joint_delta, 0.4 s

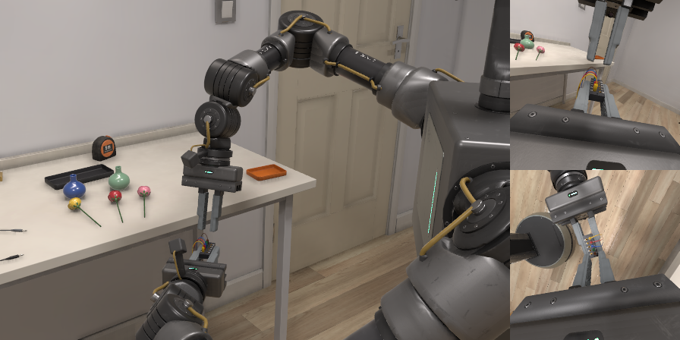R joints 111 32 -114 107 -56 15 -97, 523 -162 94, 3 28 -96, 100 -10 0, 15. L joints 42 9 -54 77 -37 20 -146, 519 -148 38, 0 -100 1, -100 0 0, 20. Torso joints 615. Camera 244 849 608, 17 -92 -35, -98 -19 2

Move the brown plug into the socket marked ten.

R503494493482497527438500 L500500500500500500500489
